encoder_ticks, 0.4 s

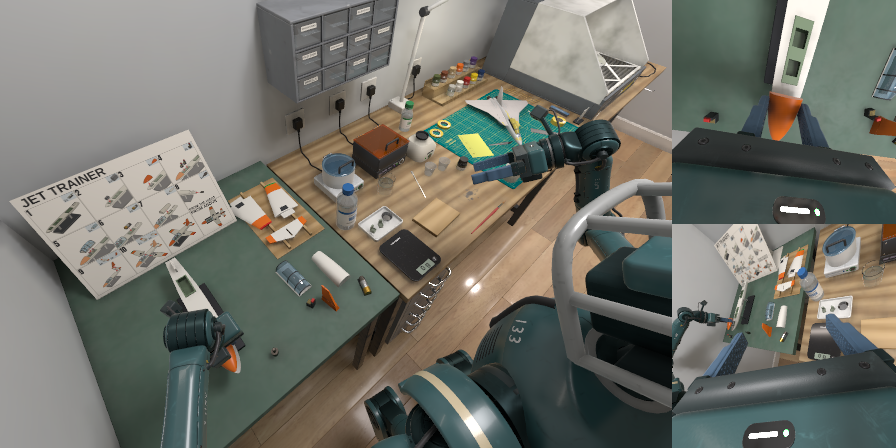R joints 54 42 -11 126 -94 90 38, 429 -145 1109, 48 70 -53, 56 -71 -43, 110. L joints 60 97 -61 109 -89 77 28, 375 495 893, 20 0 -98, 27 -96 5, 41. Torso joints 311. Base. Camera 91 378 1582, 55 -28 -78, -42 -91 2
2666,2525,1919,3477,975,3067,2475,110,2727,3156,1358,3286,1031,2920,2371,41,311,0,0,2048

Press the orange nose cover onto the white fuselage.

2666,2525,1919,3477,975,3067,2475,110,2715,3144,1349,3276,1022,2905,2378,28,311,0,0,2048
